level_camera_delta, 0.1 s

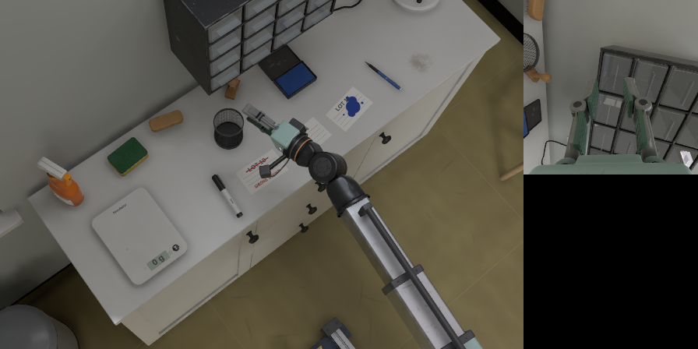R 47 1392 658, -73 21 65, -27 -96 0, 32. Camera 1693, 5 94 34, 100 -5 0

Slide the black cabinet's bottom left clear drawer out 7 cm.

R493505532503513518500
